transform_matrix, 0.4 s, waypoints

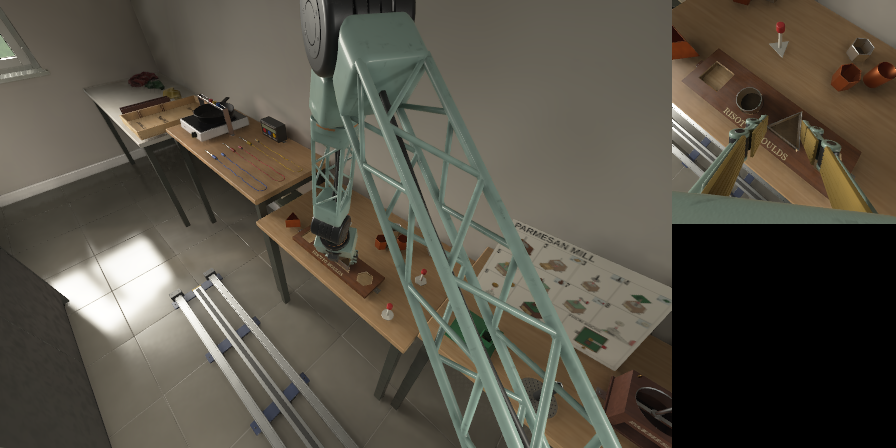R 712 372 57, 42 -1 -91, -1 -100 0, 64. Base. Head 14 45. Camera 59 230 889, 69 18 -70, 25 -97 0
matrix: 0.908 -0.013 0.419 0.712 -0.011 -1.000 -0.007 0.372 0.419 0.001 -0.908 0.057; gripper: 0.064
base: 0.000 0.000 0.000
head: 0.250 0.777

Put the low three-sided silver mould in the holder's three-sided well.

matrix: 0.909 -0.015 0.417 0.712 -0.012 -1.000 -0.010 0.372 0.417 0.004 -0.909 0.048; gripper: 0.057
